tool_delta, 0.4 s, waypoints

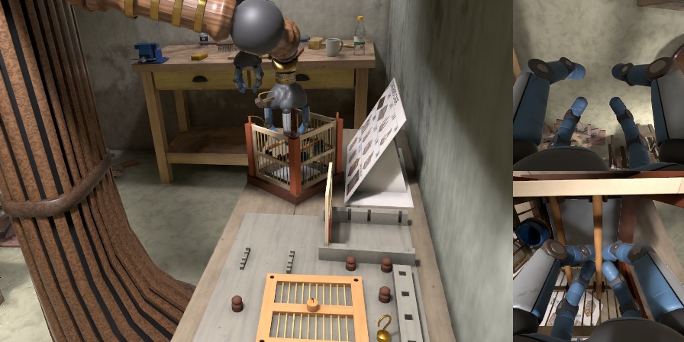R 64 525 1298, 0 100 0, 7 0 100, 18, tips 0 -19 178, 18 1 178, 1 19 178, -17 0 178. L -71 569 2072, 0 100 1, 62 1 -79, 60, tips 0 40 179, 39 0 179, 0 -40 179, -40 0 179. Camera 673, -3 44 90, 100 7 0

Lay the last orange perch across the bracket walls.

R500500510500500500485t500503499i496496498m496496498r505503497 L500500500500500500501t500500500i500500500m500499500r499500500
